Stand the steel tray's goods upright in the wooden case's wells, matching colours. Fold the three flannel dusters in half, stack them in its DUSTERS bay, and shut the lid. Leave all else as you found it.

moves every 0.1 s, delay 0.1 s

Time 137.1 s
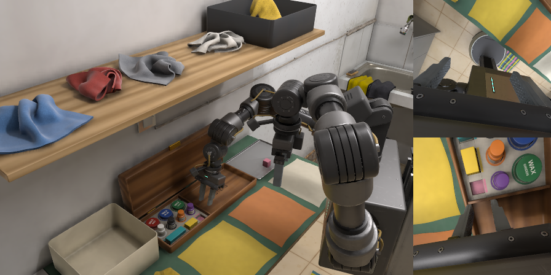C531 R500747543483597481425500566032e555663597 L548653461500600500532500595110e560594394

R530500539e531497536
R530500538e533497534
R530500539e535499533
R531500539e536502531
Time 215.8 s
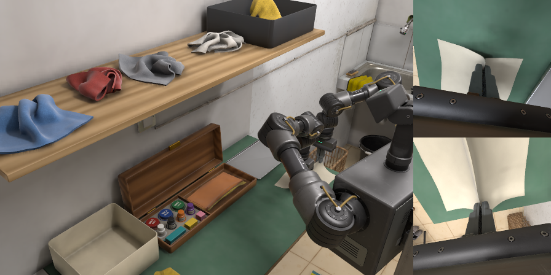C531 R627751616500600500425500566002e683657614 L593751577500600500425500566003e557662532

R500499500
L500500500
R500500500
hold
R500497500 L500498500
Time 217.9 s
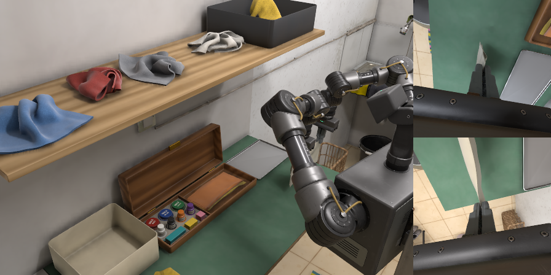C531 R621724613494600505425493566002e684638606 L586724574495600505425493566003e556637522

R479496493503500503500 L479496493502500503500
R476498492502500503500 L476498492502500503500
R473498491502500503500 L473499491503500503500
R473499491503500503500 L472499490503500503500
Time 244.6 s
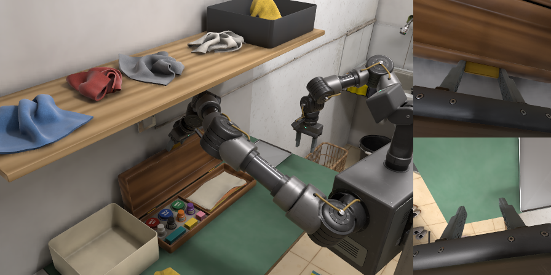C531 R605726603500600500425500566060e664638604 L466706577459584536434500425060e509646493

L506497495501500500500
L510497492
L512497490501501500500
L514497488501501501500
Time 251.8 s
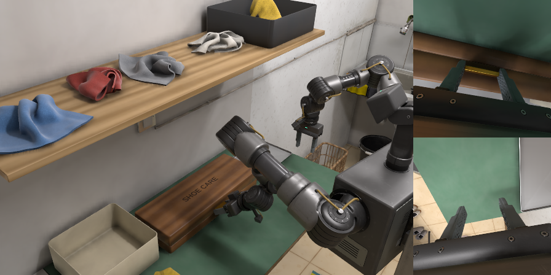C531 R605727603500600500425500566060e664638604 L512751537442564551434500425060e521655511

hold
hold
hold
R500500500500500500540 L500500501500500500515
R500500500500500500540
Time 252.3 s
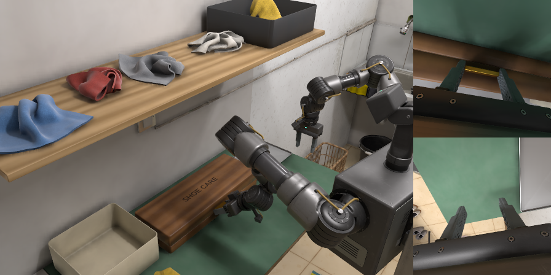C531 R605726603500600500425499566060e664638604 L512751537442564551434500425060e521655511

R500500500500500500540
R500500500500500500535
hold
hold
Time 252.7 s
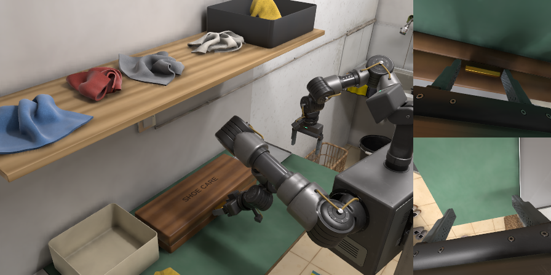C531 R605726603500600500425500566110e664638604 L512751537442564551434500425075e521655511

L501498498
L503495497e511493506
L505491495e515489507
L506487493
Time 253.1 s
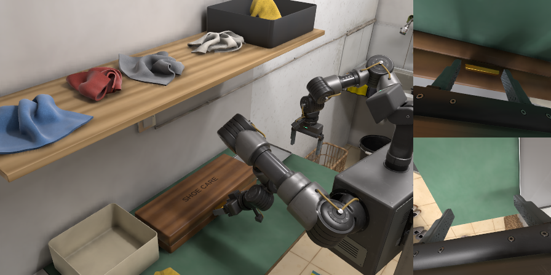C531 R605726603500600500425500566110e664638604 L513750536442564551434500425075e523653512

L505487492499500500535
L502490492498501499500
L499491489496502498500
L496490485494503497500
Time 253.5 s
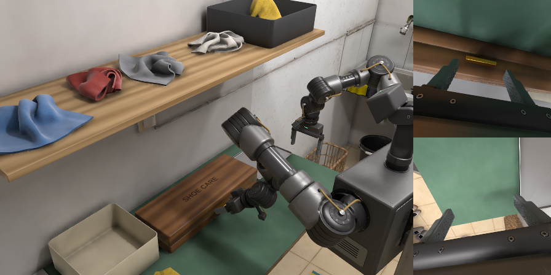C531 R605726603500600500425499566110e664638604 L514745532444566549433499426098e523646509

L495488482493504496500
L495485479492504495500
L495484477491504495500e472475442
L495484477490505495500e492461448
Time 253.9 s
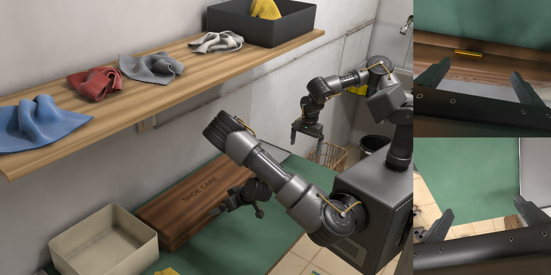C531 R605726603500600500425500566110e664638604 L512739523451575544429495430110e509637486

L495484479491505495500e501459451
L496483479491505495500e497470448
L495484478491505494500e492483445
L494485478491504495500e489492449
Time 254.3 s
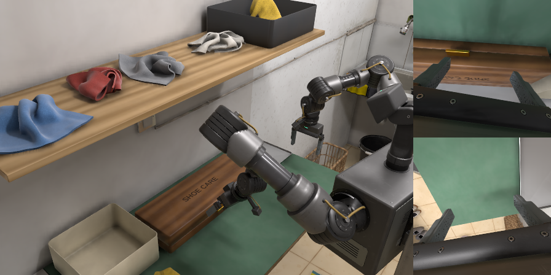C531 R605727603500600500425500566110e664638604 L511733515459583538424491436110e509626471

L495487480492504495500e489500455
L497489484493503496500e489506463
L498491488495502497500e490508472
L498493491496502498500e493507481
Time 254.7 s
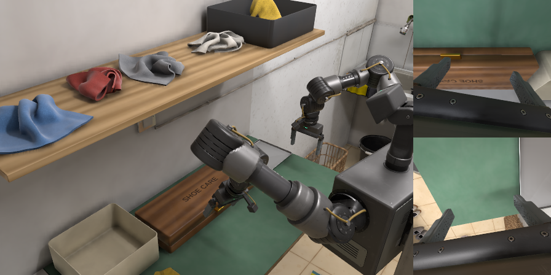C531 R605726603500600500425500566110e664638604 L509727507467590530420490441110e503626448

L498496493e497504489
L499498497499500500500e499502496
hold
L500500500
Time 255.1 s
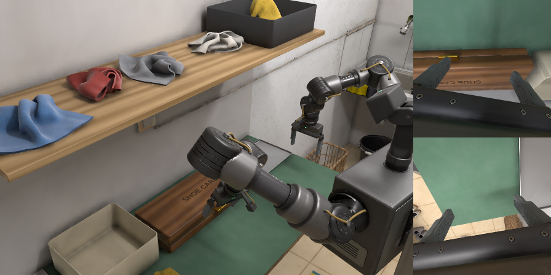C531 R605726603500600500425499566110e664638604 L508726505468590528419489443110e502627445

L500500500
hold
hold
hold
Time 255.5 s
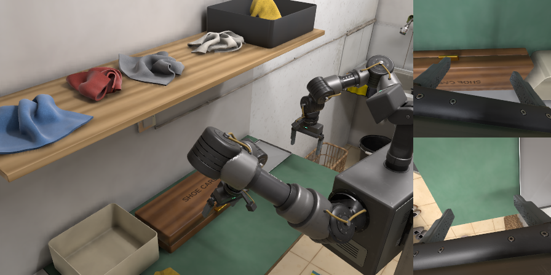C531 R605726603500600500425499566110e664638604 L508726505468590528419489442110e502627445

hold
hold
hold
hold
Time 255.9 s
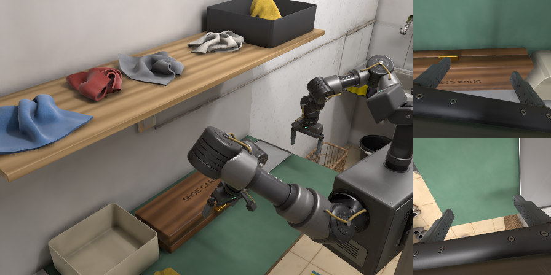C531 R605726603500600500425499566110e664638604 L508726505468590528419489442110e502627445

hold
hold
hold
hold
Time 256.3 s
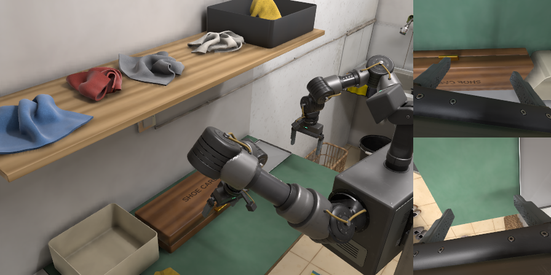C531 R605726603500600500425499566110e664638604 L508726505468590528419489442110e502627445

done
